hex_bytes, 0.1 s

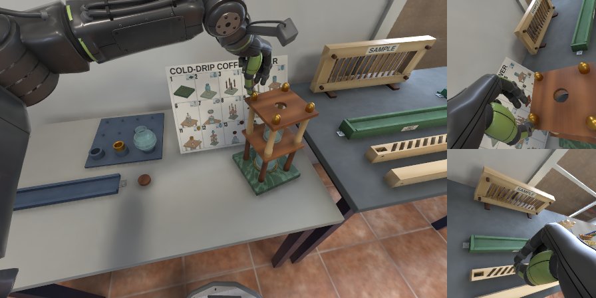R 490 210 410, 0 100 -1, 37 1 93, 0, tips 14 41 123, 18 52 126, 7 44 68, -10 41 61, -22 40 55. L 77 273 448, 6 100 7, -56 9 -83, 32, tips 15 -23 125, 24 -71 126, 6 -70 125, -10 -40 66, -21 -39 60. Base. Camera 1304, 0 75 66, 100 0 0

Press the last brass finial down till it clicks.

800800800800800800FFF8008008008008008008008008008008008008008008008127F77FF7F78048A6AAD800800800800800800800800800800800800800800800800800800
